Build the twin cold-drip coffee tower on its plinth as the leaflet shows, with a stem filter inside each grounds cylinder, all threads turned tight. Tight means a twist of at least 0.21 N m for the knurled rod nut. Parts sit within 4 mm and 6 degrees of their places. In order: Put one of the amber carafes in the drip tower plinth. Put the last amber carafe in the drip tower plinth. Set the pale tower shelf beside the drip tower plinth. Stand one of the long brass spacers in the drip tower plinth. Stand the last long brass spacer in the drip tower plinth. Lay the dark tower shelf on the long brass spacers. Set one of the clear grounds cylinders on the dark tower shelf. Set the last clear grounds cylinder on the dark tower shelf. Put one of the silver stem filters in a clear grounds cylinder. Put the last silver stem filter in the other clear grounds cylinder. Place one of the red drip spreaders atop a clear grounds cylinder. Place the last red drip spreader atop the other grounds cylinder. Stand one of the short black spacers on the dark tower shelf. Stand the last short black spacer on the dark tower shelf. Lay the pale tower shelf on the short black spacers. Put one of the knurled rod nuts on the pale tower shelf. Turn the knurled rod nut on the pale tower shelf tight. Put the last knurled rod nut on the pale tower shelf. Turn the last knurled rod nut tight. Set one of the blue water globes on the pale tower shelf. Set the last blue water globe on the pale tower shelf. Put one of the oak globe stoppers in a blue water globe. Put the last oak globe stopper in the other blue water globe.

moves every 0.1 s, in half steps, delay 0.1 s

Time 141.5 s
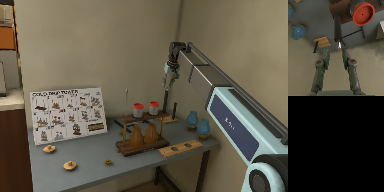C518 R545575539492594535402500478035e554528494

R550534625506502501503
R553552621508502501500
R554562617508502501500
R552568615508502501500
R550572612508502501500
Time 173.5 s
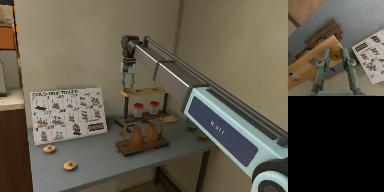C518 R488576499500600500401500515026e501525478

R500500502500638500500
R500498502500638500500
R500498502500638500500
R500498502500638500500
R500498502500638500500
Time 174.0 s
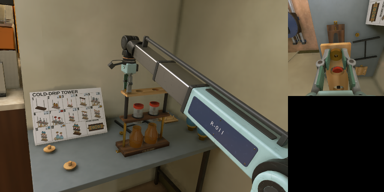C518 R488576499500600500468500595026e501525478

R500498502500638500500
R500498502500640500500
R500498502500624500512
R500498502500550500500
R500498502500464500500
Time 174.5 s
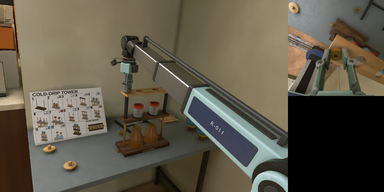C518 R488576499500600500550500586027e501525478

R500498500500400500500
R500500498500372500500
R500502500500364500500
R500500500498362500500
R500500500498360500500
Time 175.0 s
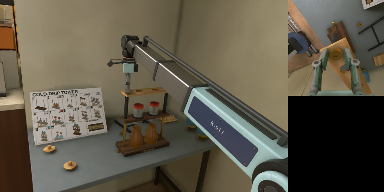C518 R488576500500600500472500596039e501525479

R500500500500360500500
R500500500500360500500
R500500500500362500500
R500500500500362500500
R500500500500362500500
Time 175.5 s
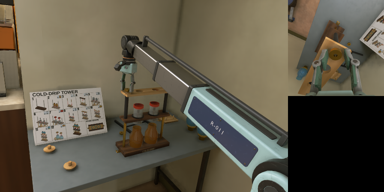C518 R488576500500600500407500537039e501525479

R500500500500360500500
R500500500500360500500
R500500500500360500500
R500500500500362500500
R500500500500362500500
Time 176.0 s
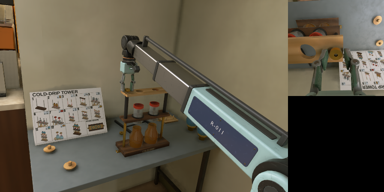C518 R488576500500600500419500441039e501525479

R500500500500360500500
R500500500500360500500
R500500500500360500500
R500500500500362500500
R500500500500362500500
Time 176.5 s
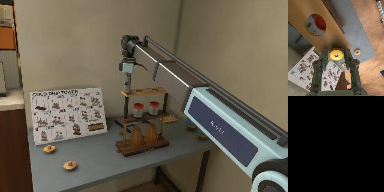C518 R488576500500600500506500400039e501525479

R500500500500360500500
R500500500500360500500
R500500500502360500500
R500500500502362500500
R500500500500362500500
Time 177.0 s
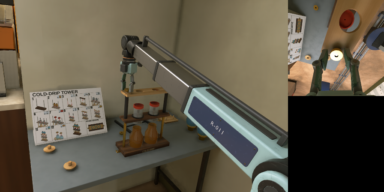C518 R488576500500600500592500460039e501525479

R500500500500376500461
R500500500500450500500
R500500500500534500500
R500500500500600500500
R498500500500628500500
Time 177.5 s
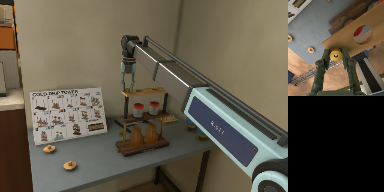C518 R488576500500600500598500482028e501525479

R498500500500636500500
R498500500500638500500
R498500500500640500500
R498500500500640500500
R498500500500640500500
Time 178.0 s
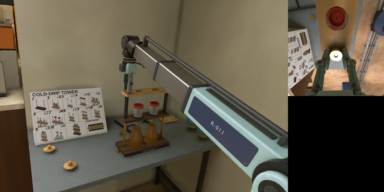C518 R489576499500600500539500408028e501525479

R498500502500640500500
R498500502500640500500
R498500502500640500500
R496500501500638500500
R498500502500638500500
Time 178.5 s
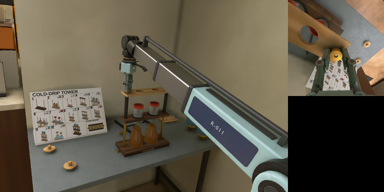C518 R489576499500600500443500418028e501525479

R497500504500638500500
R497500504500640500500
R497500504500640500500
R497500504502640500500
R497500504502640500500
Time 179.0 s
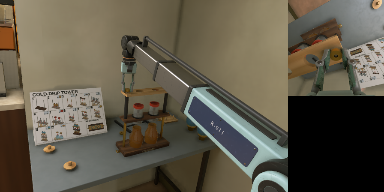C518 R488576499500600499400500504028e501525479

R499498504502640500500
R499498504500640500500
R499498504500640500500
R499498504500640500500
R500498502500640500500
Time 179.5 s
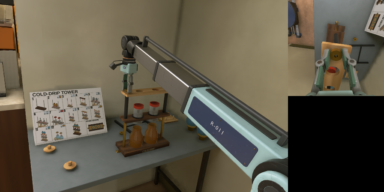C518 R488576499500600500441500581028e501525479

R502498502500640500500
R502498502500638500500
R502498502500638500500
R502498502500632500500
R500498500500596500500
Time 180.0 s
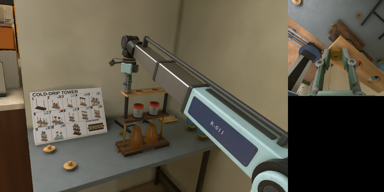C518 R488576499500600500536500593028e501525479

hold
R500498500
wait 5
R500496500
hold
hold
R500496500500456500511
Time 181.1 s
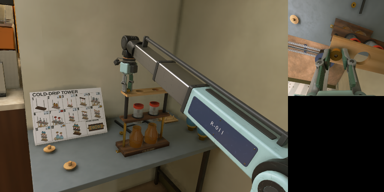C518 R488576500500600500564500577028e501525479

R500496500500412500500
R500496500500378500500
R500496500500366500500
R502498500500362500500
R500502500500360500500
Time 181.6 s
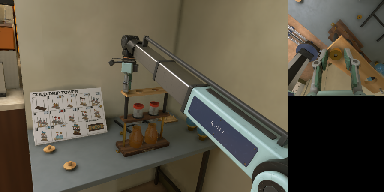C518 R488575500500600500511500599039e501524479

R500502500500360500500
R500500500500360500500
R500500500500362500500
R500500500500362500500
R500500500500362500500
